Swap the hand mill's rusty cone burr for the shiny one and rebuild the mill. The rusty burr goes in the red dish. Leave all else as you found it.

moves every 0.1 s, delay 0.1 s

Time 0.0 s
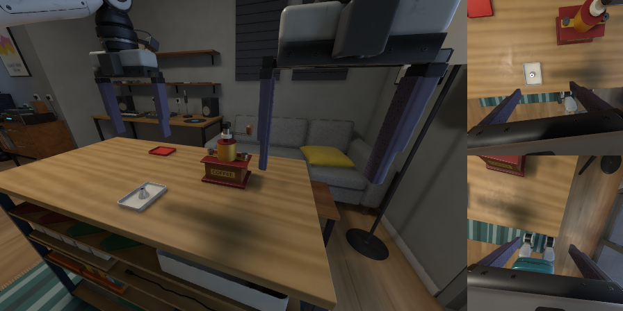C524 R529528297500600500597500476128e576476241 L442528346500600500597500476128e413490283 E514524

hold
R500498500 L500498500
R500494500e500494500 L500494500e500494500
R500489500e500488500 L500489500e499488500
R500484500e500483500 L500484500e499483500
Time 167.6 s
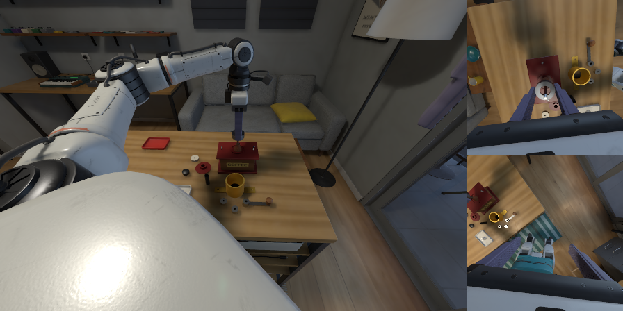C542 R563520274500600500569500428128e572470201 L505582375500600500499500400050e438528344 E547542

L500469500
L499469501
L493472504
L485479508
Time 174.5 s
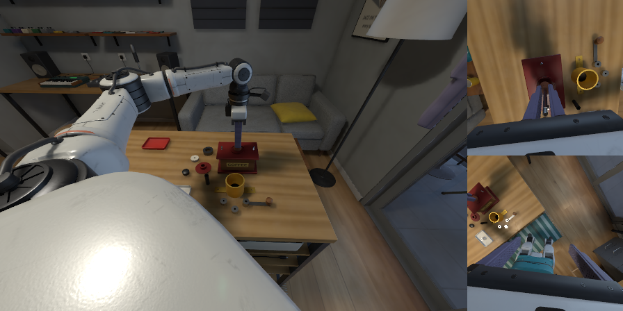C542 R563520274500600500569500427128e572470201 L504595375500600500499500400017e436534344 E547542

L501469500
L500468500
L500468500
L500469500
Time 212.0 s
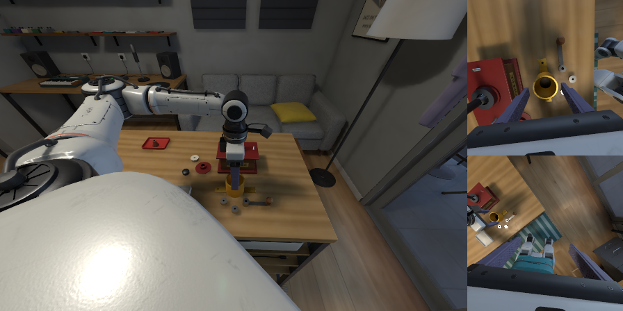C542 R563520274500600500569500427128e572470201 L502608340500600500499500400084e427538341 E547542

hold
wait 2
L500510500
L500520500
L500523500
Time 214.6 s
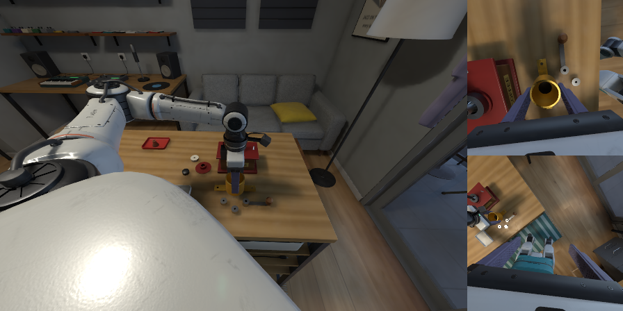C542 R563520274500600500569500427128e572470201 L502612340500600500499500400070e427539341 E547542

L501457507
L501455514
L502452523e507486502
L503448530e510484503
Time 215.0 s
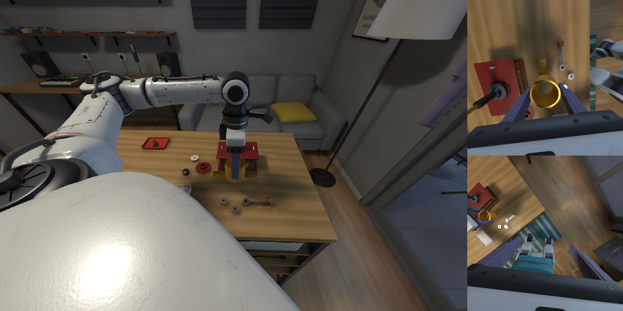C542 R563520274500600500569500428128e572469201 L502593345500600500499500400070e428534342 E547542

L504447533e515484504
L503448534e517485504
L503449536e521483504
L503455537e520479502
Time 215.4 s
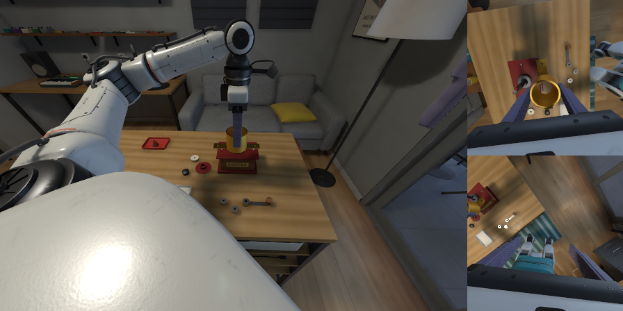C542 R563520274500600500569500427128e572470201 L503570359500600499499499400070e436527343 E547542

L504476538e518482501
L503500536501500500500e514493502
L502521523e504505502
L501533509e495510501
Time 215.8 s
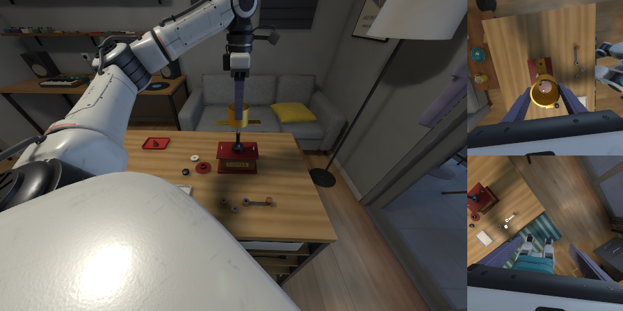C542 R563520274500600500569500428128e572469201 L504563375500600499499499400069e441523344 E547542

L500537501
L499536500
L500536500
L500534500
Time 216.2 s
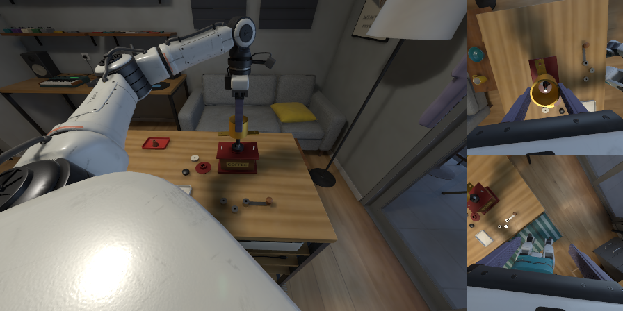C542 R563520274500600500569500427128e572470201 L504579376500600500499500400069e438529344 E547542

L500526499
L499518499
L500509500
L500502500
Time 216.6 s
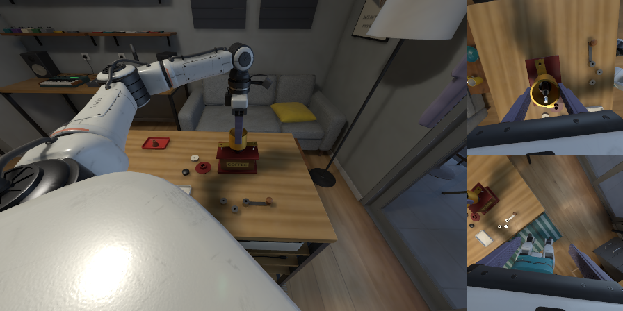C542 R563520274500600500569500427128e572470201 L504590375500600500499500400069e437532344 E547542

hold
hold
hold
L500498499500505500500
L501497499500509500500
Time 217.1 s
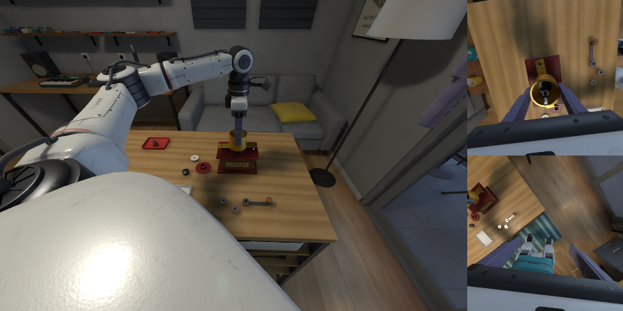C542 R563520274500600500569500427128e572470201 L504590376500600500498500400069e437532344 E547542

L501497500500506500500
L500498500500502500500
hold
hold
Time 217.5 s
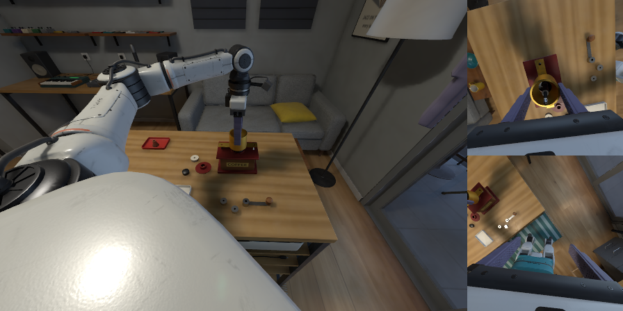C542 R563520274500600500569500427128e572470201 L505589375500600500491500400069e437532344 E547542

hold
L500500500
L500502500
L500504500
L500505500
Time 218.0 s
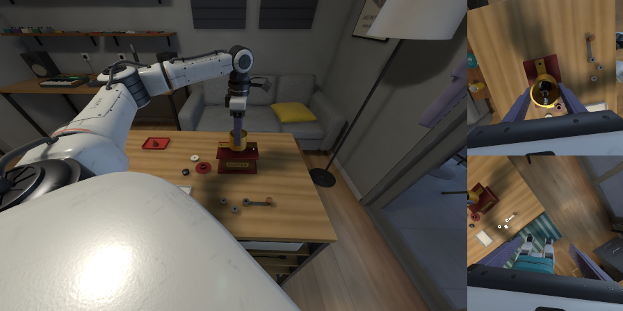C542 R563520274500600500569500427128e572470201 L505590375500600500491500400069e437532344 E547542

L500504500
L500504499
L500504499
L500505500
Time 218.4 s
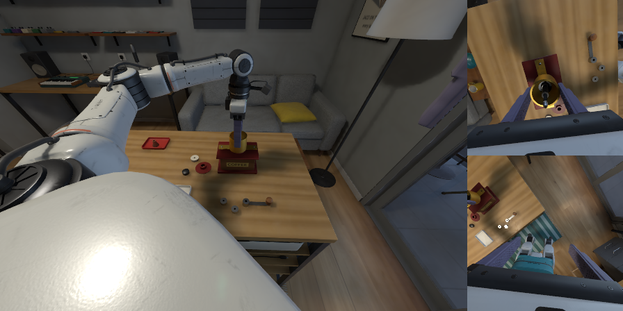C542 R563520274500600500569500427128e572470201 L505593375500600500491500400069e437533344 E547542

L500504500
L500504500
L500503500
hold
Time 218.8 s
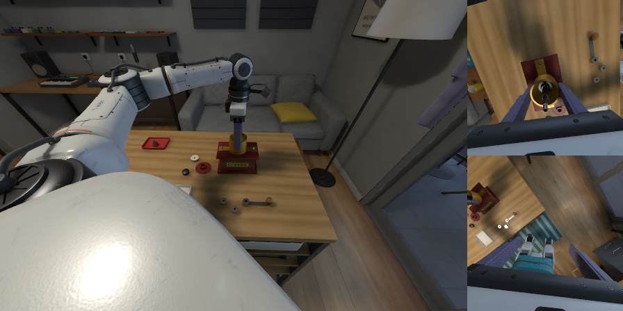C542 R563520274500600500569500427128e572470201 L505595375500600500491500400069e436533344 E547542

hold
hold
L500499500
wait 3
L500500500500500500515
hold
hold
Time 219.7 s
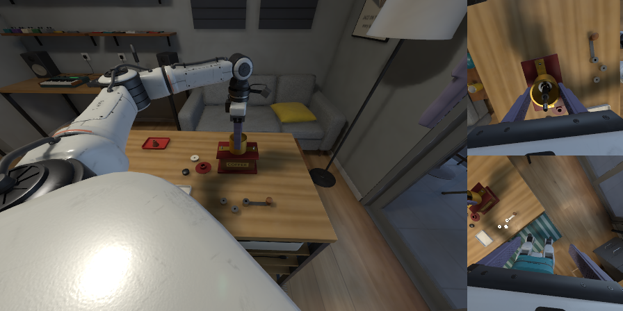C542 R563520274500600500569500427128e572470201 L505594375500600500491500400069e436533344 E547542

hold
hold
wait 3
L500490500
L500478500
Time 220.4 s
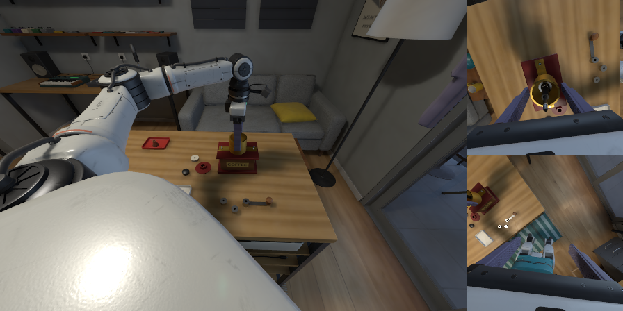C542 R563520274500600500569500427128e572470201 L504594375500600500491500400084e437533344 E547542

L500467500
L500462500
L500459500
L499460497500500500474
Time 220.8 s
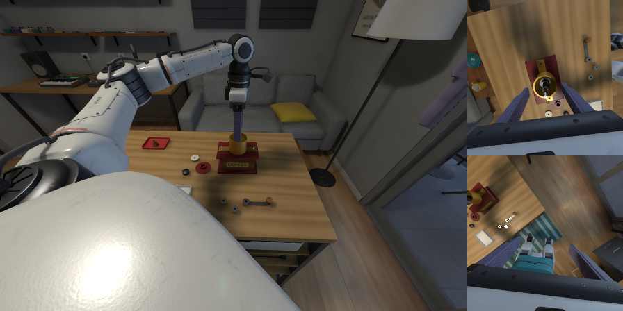C542 R563520274500600500569500427128e572470201 L505579375500600500491500400084e439529345 E547542

L499466484
L498477469500499500460e493491497
L497500457500498501468e485498496
L497522451500498501500
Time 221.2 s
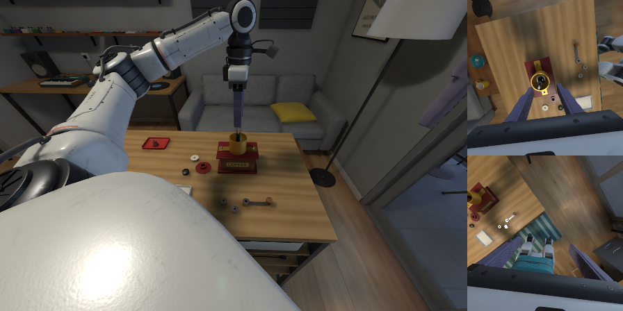C542 R563520274500600500569500427128e572469201 L504567366501600501492501400041e436526343 E547542

L497537452499498500500
L497544456498498500500
L497547458499498500500
L498547458499498500500
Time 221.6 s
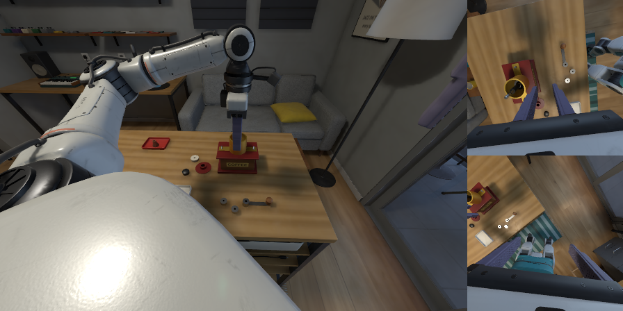C542 R563520274500600500569500427128e572470201 L503583346500600501495501400040e429532342 E547542

L498547459499498500500
L497547459499498500500
L497545460499498499500e503509500
L498543463499498499500
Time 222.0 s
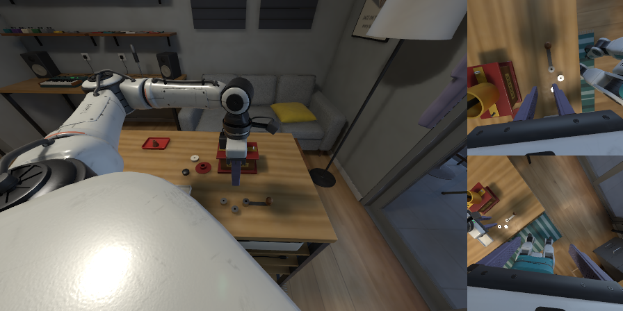C542 R563520274500600500569500427128e572470201 L502604328499600501498501400040e429537342 E547542

L499536474
L499528485
L500516494
L500506499
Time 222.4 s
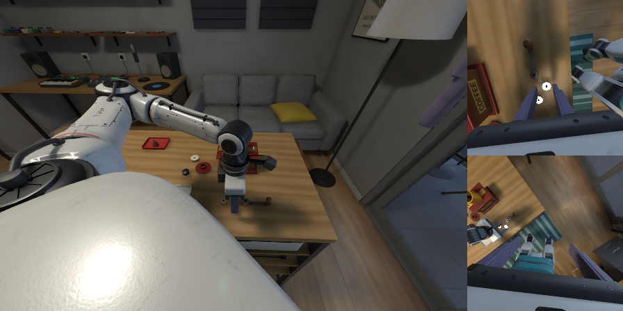C542 R563520274500600500569500427128e572470201 L502618318500600500499500400040e432540343 E547542

hold
hold
hold
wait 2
L501507500
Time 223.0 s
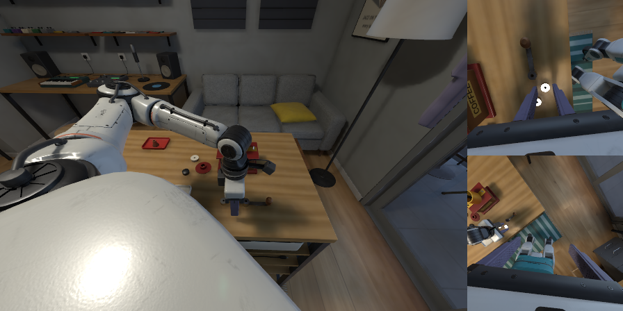C542 R563520274500600500569500427128e572470201 L502619318500600500499500400040e431540343 E547542

L501513500500500500460
L500510499
hold
hold
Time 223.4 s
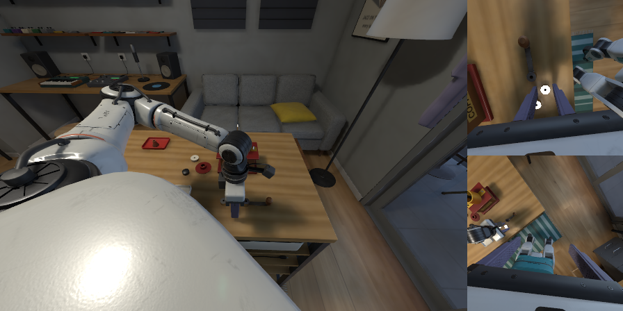C542 R563520274500600500569500427128e572470201 L502622318500600500499500400038e432542343 E547542

hold
hold
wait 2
L500490500
L500480502500497500500
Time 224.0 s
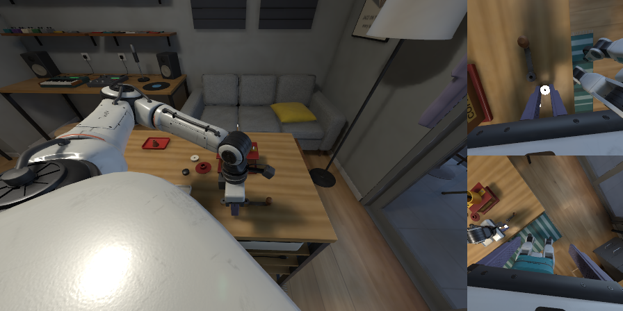C542 R563520274500600500569500427128e572470201 L502622318500600500499500400022e432541343 E547542

L498472510500485500500
L496468520500471501500
L493471528500459501500
L492476533500452500500
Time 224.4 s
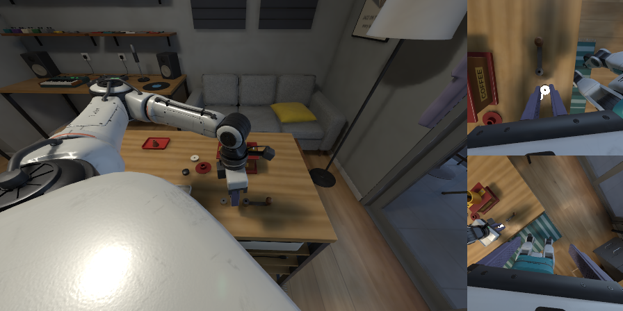C542 R563520274500600500569500427128e572470201 L501609324500600500530500405022e427538341 E547542

L492479535500449500500e486493493
L492480535500448500500e489493494
L492480535500448500500e493496496
L491480535500448501500e495497497
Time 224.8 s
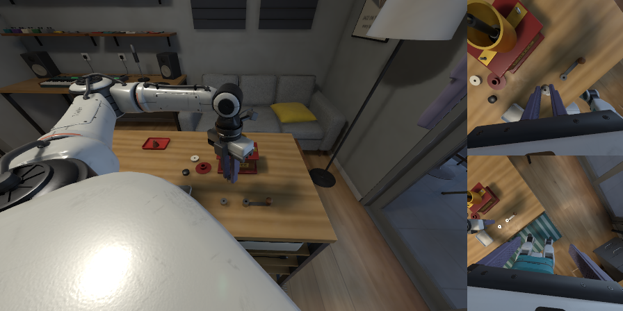C542 R563520274500600500569500427128e572470201 L497600339500600500588499453022e421536339 E547542

L492480535501448501500e497496499
L492480535501448500500e499496499
L492480535501448500500
L492480536500448500500
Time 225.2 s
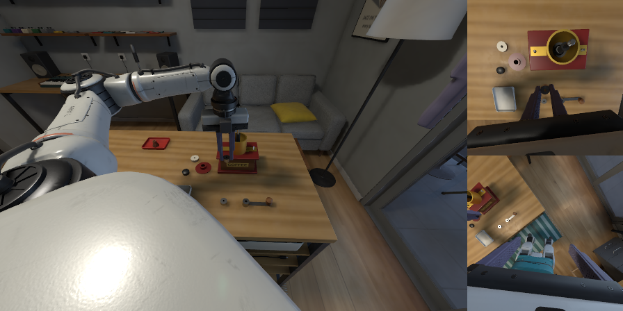C542 R563520274500600500569500428128e572470201 L493591354500600500595500530022e420534338 E547542

L493480535500448500500
L492481534501449501500
L493489532501453501500
L494500527501460500500
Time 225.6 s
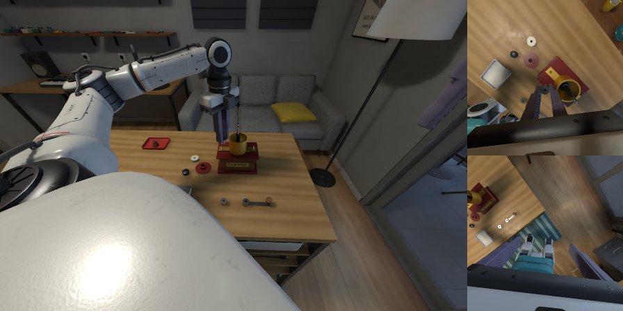C542 R563520274500600500569500427128e572470201 L489583370500600499546501589022e424533340 E547542

L496516516501476500500e499499499
L499528506501492500500e495503498
L500526501
L500519499
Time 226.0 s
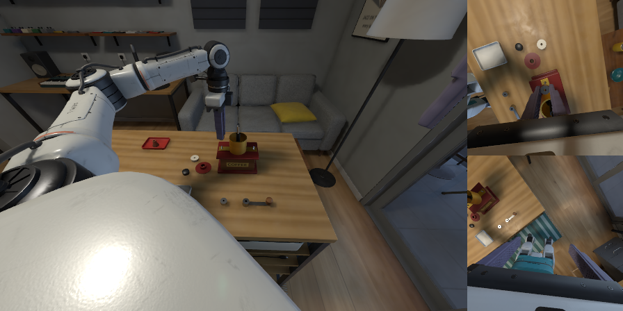C542 R563520274500600500569500427128e572470201 L488591376500600500518500598022e423534339 E547542

L500510499
hold
L500500500
hold
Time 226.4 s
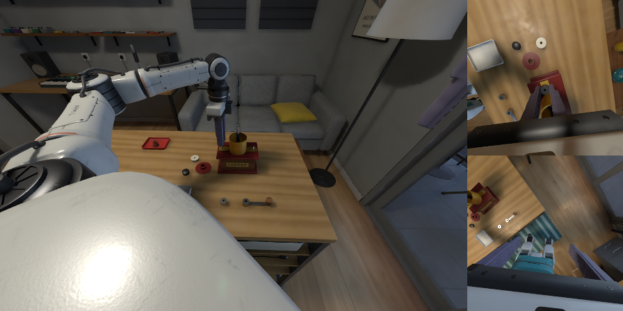C542 R563520274500600500569500427128e572470201 L488594375500600500518500598022e422535339 E547542

hold
L500501500
L500503500
L500504500
L500504500
L500504500
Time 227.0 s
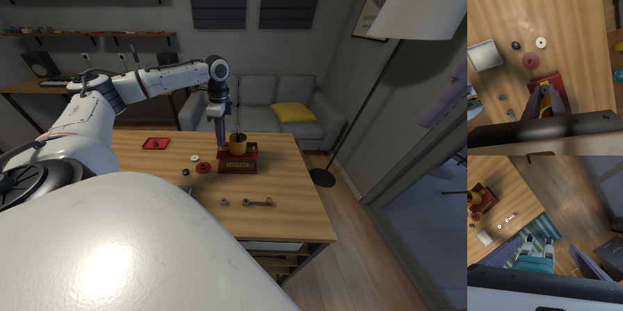C542 R563520274500600500569500427128e572470201 L488596376500600500519500598022e422535339 E547542

L500504500
L500504500
L500505500
L500504500
